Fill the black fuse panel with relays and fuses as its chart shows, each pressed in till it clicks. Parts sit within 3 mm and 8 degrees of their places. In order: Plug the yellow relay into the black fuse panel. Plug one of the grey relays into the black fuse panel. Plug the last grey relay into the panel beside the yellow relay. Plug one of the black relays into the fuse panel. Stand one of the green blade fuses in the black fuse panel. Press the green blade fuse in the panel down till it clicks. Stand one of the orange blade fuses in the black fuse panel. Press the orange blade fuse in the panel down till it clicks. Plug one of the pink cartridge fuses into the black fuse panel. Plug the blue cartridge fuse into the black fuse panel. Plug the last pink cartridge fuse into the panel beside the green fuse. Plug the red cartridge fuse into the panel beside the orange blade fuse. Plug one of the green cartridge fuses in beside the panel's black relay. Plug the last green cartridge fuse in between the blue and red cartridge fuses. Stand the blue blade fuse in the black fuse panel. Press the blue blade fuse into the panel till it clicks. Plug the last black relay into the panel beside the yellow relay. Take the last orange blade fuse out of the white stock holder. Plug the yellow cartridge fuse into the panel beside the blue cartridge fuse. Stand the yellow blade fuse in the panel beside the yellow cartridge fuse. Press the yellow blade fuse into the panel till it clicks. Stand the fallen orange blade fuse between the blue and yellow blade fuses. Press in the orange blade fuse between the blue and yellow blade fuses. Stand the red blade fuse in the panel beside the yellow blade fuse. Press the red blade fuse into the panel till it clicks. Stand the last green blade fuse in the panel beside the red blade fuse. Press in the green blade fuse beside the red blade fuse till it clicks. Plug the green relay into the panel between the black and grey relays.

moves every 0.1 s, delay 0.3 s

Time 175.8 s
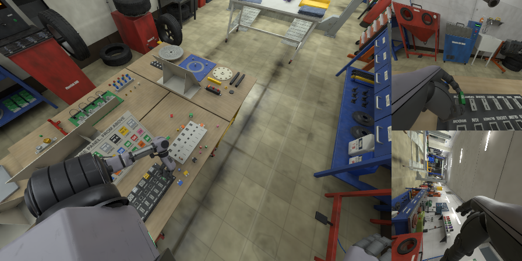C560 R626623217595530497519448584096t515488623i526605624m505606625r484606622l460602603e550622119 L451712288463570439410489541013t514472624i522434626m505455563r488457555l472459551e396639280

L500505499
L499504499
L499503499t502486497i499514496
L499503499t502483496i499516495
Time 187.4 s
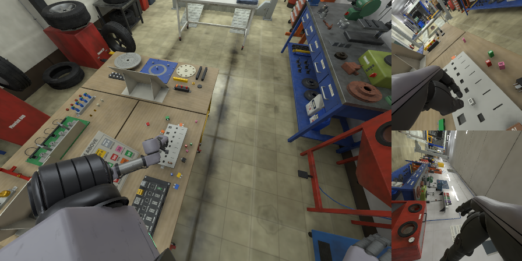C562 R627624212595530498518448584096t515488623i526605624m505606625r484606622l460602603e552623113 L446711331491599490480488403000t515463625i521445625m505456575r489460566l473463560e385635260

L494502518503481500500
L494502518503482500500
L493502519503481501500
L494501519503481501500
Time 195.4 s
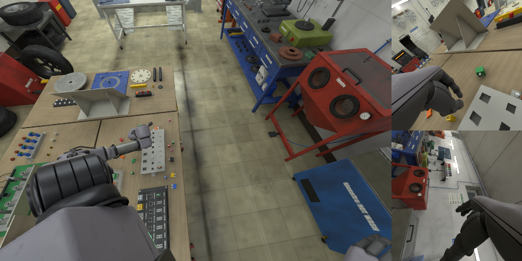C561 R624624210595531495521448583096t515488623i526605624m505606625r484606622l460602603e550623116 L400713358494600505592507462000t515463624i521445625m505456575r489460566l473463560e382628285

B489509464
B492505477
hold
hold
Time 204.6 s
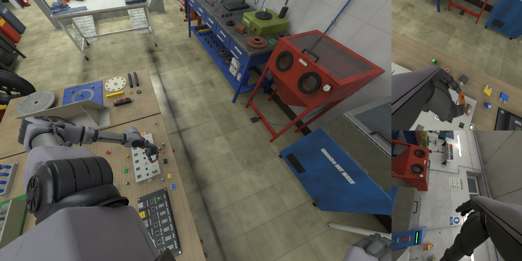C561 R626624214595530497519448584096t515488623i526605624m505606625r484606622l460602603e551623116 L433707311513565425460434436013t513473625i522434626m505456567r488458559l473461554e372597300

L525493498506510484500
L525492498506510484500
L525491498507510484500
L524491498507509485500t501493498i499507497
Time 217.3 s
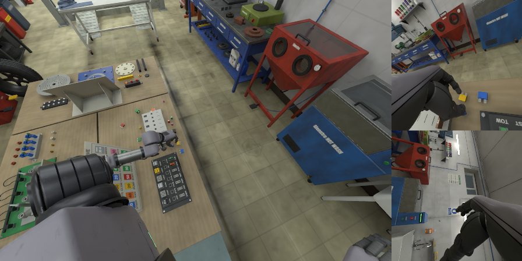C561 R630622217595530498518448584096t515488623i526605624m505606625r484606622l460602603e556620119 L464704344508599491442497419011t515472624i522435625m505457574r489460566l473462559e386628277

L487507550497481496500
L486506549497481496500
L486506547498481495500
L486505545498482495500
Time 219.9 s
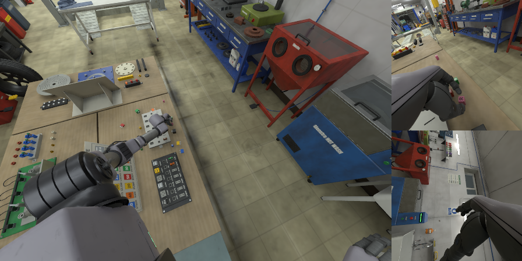C561 R630622217595530498518448584096t515488623i526605624m505606625r484606622l460602603e555621119 L453721392532595499521491403011t515472624i522436625m505456574r489460566l473462560e418639298

hold
Lt500497500i500503500
Lt500496500i500504500
Lt500496500i500504500
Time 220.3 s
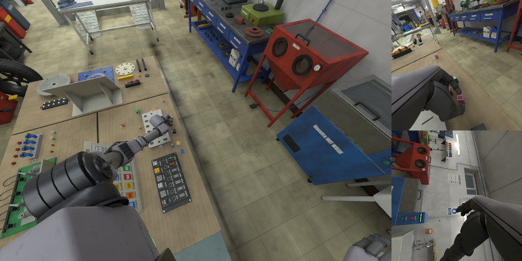C561 R630622217595530498518448584096t515488623i526605624m505606625r484606622l460602603e555621119 L453722392532595499521492403011t515472624i522436625m505456574r489460566l473462560e419639298

Lt500496500i500504500
Lt500496500i500504500
Li500505500
Lt500501500i500501500
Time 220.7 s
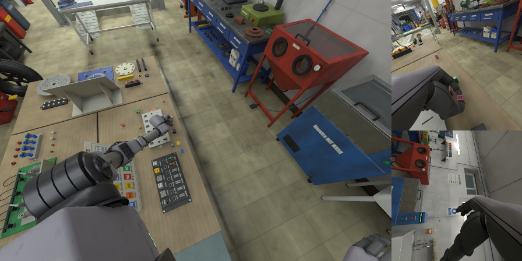C561 R630622217595530498518448584096t515488623i526605624m505606625r484606622l460602603e555621119 L453722392532595499521492403005t515468624i522440625m505456574r489460566l473462560e419639298

Lt501496499i500504498m500500499r500500499l500500499
Lt501491497i499508496m500500497r500500497l500500497
Lt501488496i499510496
L500499500m500500497r500500497l500500497
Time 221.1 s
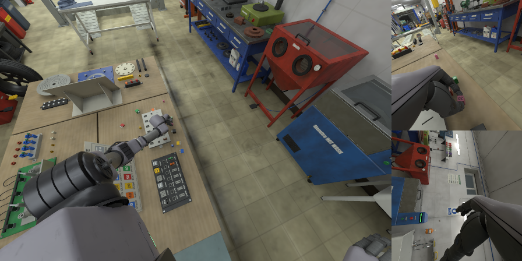C561 R630622217595530498518448584096t515488623i526605624m505606625r484606622l460602603e555621119 L453722392532595499521492403003t515467624i521442626m505456574r489460566l473462560e419639298

L500498500m500500497r500500497l500500498
L500492500t502491497m500500497r500500497l500500498
L500484500i499510496m500500497r500500497l500500498
L499477501
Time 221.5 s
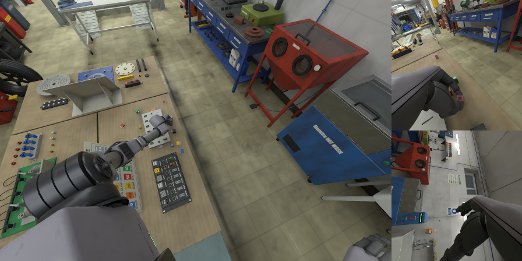C561 R630622217595530498518448584096t515488623i526605624m505606625r484606622l460602603e555621119 L453722392532595499521492403000t514464623i521443625m505456571r489460563l473462556e419639298

L499473500m500500497r500499497l500499498
L500477500
L501489499t503491498m500500497r500499498l500499498
L501497500
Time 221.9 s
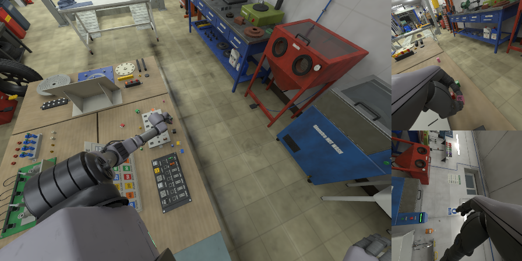C561 R630622217595530498518448584096t515488623i526605624m505606625r484606622l460602603e555620119 L452715392531595499522492403000t514464623i521443625m505456567r489460559l473462554e414637298

Lm500499498r500499499l500499499
hold
L500500500
B500500501
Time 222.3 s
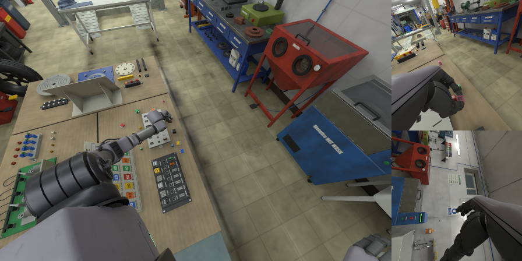C561 R630622217595530498518449584096t515488623i526605624m505606625r484606622l460602603e555621119 L453710392532595499521492403000t514465624i521443625m505456564r488458557l473461552e409635299

B500492510
B500478525
B500463543
B500451557
B501444566
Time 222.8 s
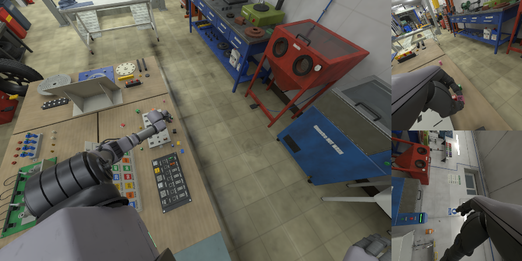C561 R630622217595530498518448584096t515488623i526605624m505606625r484606622l460602603e556621119 L453710392532595499521492403000t515465624i521443625m505455563r488458556l472460552e409635298

B501443566
B501447562
B500456551
B500470536
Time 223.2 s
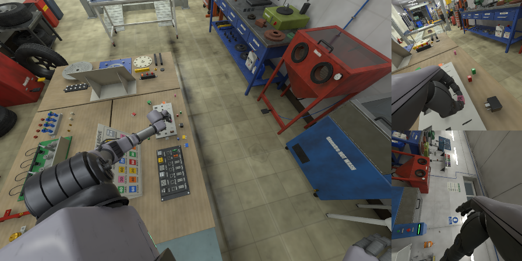C561 R628623218595530499517449584096t515488623i526605624m505606625r484606622l460602603e555623119 L449712391532595499523491403000t515465624i521443625m505455563r488458556l472460552e406636297

B500486517
hold
hold
hold
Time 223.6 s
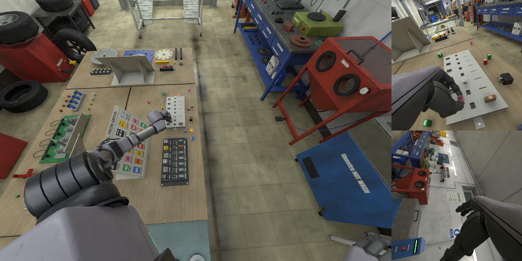C561 R626623215595530497519449584096t515488623i526605624m505606625r484606622l460602603e552622117 L450712391532595498521491403000t515465624i521443625m505455563r488458556l472460552e405636297

hold
hold
L502498490500505500500t503488496i499511496r500499499l500499499
L505497480499510500500t503485494i499514494
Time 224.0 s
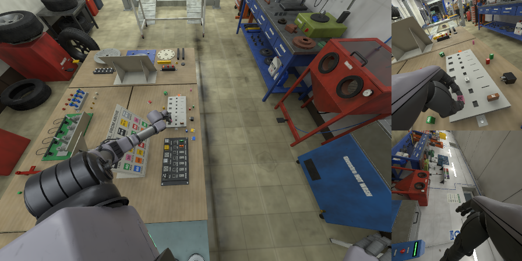C561 R626623215595530497519448584096t515488623i526605624m505606625r484606622l460602603e550622117 L450712392532595499521492402000t515465624i521443625m505455563r488458556l472460552e405636298

L506496468499514501500
L509494463499517500500t503485495i498516494
L510493458499519500500
L509492457498520500500
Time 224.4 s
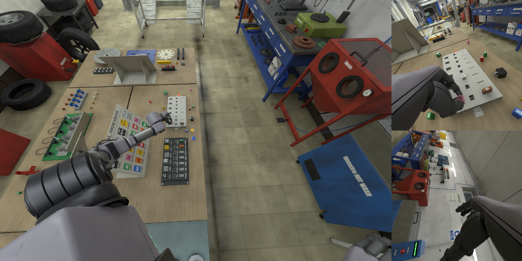C561 R626623215595530497519449584096t515488623i526605624m505606625r484606622l460602603e550622117 L451711386531595495512491401000t514464623i521443625m505455563r488457556l472459551e402635297

L509492457498520500500
L509493456498520500500
L510494455498520500500
L509494454499520500500
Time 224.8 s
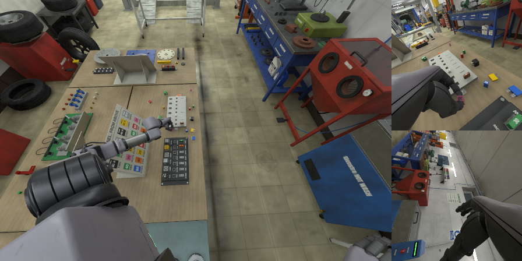C561 R626623215595530497519449584096t515488623i526605624m505606625r484606622l460602603e550622117 L454708370528595487488490401000t514464624i521444625m505455563r488457555l472459551e390630292

L508494454499520500500
L508495452498520500500
L508495453498520500500
L507495452499520499500
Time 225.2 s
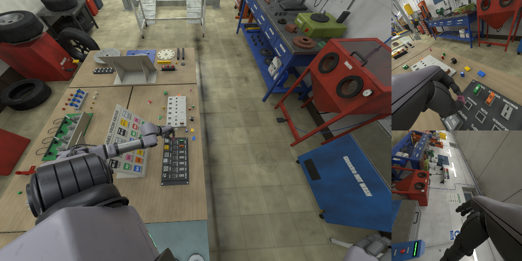C561 R626623215595530497519448584096t515488623i526605624m505606625r484606622l460602603e550622117 L458706351522595479461489408000t514464624i521444625m505455563r488457555l472459551e382625287

L506496451499520499500
L506497452499520499500t505484494
L506498452499520499500
L504501452499520499500
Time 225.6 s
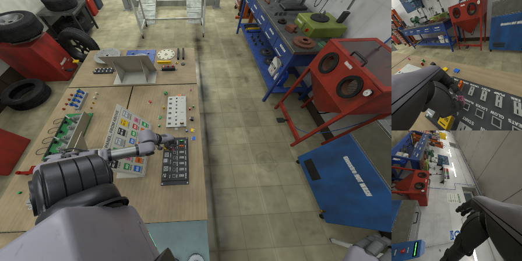C561 R626623215595530497519448584096t515488623i526605624m505606625r484606622l460602603e550622117 L461703328514595472434488426000t514464624i521444625m505455563r488457555l472459551e377621282

L503507456499518498500
L503514463499515498500
L502518479499509499500
L501519492
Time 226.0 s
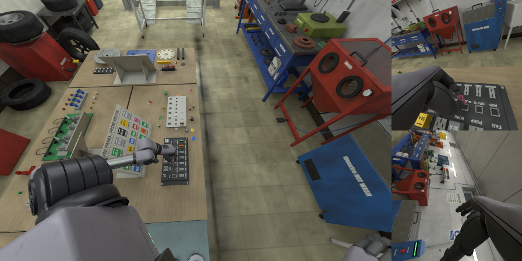C561 R626623215595530497519448584096t515488623i526605624m505606625r484606622l460602603e550622117 L462703311507595469418489445000t515464624i521443625m505455563r488457555l472459551e375622273

L500516499
L500512500
hold
L500502500
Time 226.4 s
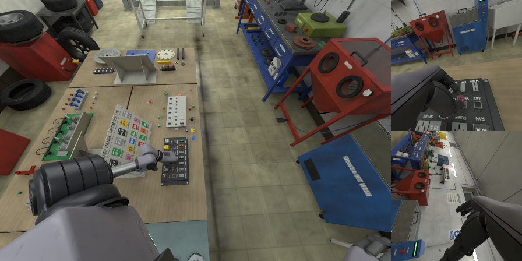C561 R626623215595530497519448584096t515488623i526605624m505606625r484606622l460602603e550622117 L463710300505595468410490457000t515464624i521443625m505455563r488457555l472459551e379628263

hold
hold
hold
hold
hold
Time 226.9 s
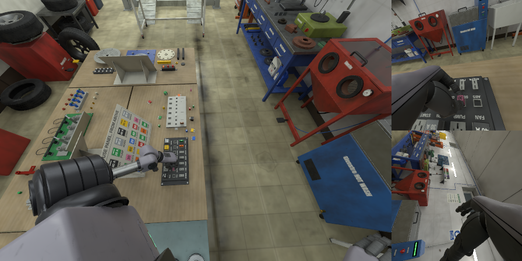C561 R626623215595530497519448584096t515488623i526605624m505606625r484606622l460602603e550622117 L463713300504594468410489457000t515464624i521443625m505455563r488457555l472459551e380630262

L500501502500501499500
L499501503500502498500
L499502502
L499503500
L500504499
L500504500t503485495
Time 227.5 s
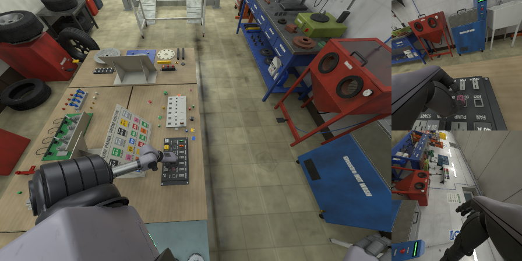C561 R626623215595530497519448584096t515488623i526605624m505606625r484606622l460602603e550622117 L463713301505594468409491459000t515464624i521443625m505455563r488457555l472459551e380630263

L500503500
L500503499
hold
hold
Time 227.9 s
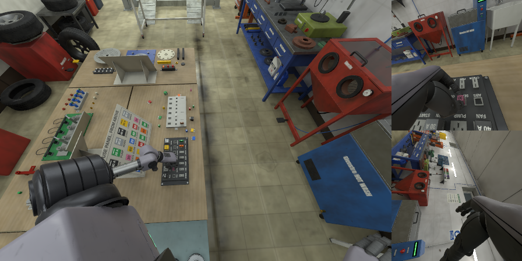C561 R626623215595530497519448584096t515488623i526605624m505606625r484606622l460602603e550622117 L463715301506594468409491459000t515464624i521443625m505455563r488457555l472459551e381630263

hold
L498503499500498500500t504477491i498524488r500500501
L497504498500496500500t505472487i498528484
L497505497t506471486i498530483
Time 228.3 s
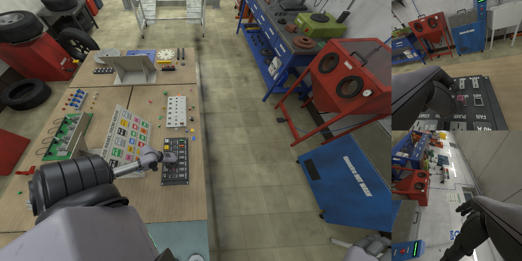C561 R626623215595530497519448584096t515488623i526605624m505606625r484606622l460602603e550622117 L463715301506594468409491459000t515464624i521443625m505455563r488457555l472459551e381631263

L498506497
L498507498500499501500r500500499
hold
hold
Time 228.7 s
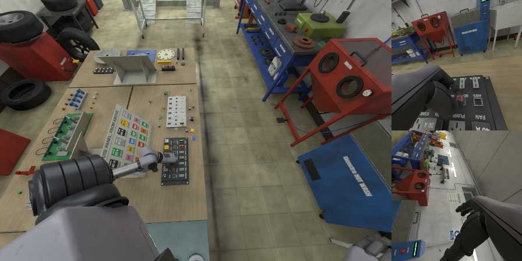C561 R626623215595530497519448584096t515488623i526605624m505606625r484606622l460602603e550622117 L463715301507594468411492455000t513463623i521444625m505455563r488457556l472459551e381630261

hold
L497506497500499501500
L497507496500498501500
L497508496
L497508496
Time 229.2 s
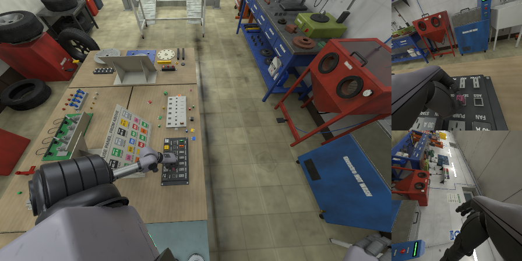C561 R626623215595530497519448584096t515488623i526605624m505606625r484606622l460602603e550622117 L463716301508594468411492455000t513463623i521444625m505455563r488457555l472459551e381631261

Lt509472487
L497506497
hold
hold
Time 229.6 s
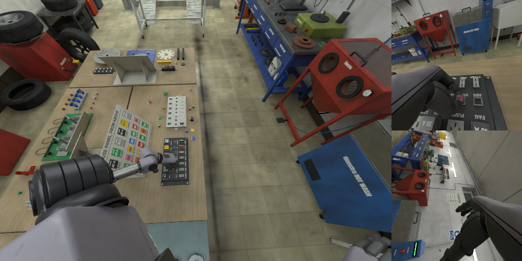C561 R626623215595530497519448584096t515488623i526605624m505606625r484606622l460602603e550622117 L463717300508595468412492453000t513463623i521444625m505455563r488457555l472459551e382631259

hold
L497504497t505485495i499516493
L498503498t500501500i500501500
L499502500i500499500
L500500500
L500499500t500501500
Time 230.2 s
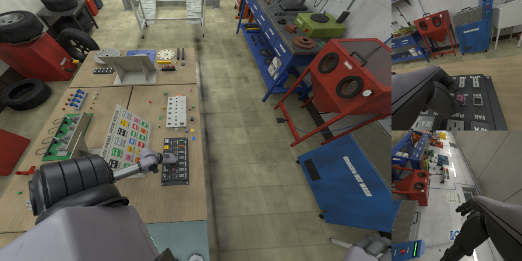C561 R626623215595530497519448584096t515488623i526605624m505606625r484606622l460602603e550622117 L463717300508595469412492453000t513463623i521443625m505455563r488457555l472459551e382631259

L500497500i500500499
L500487500t500503500i500498500
L501478503i500498500
L503475517500499500500t501502500i500498500m500500501r500501501l500500501
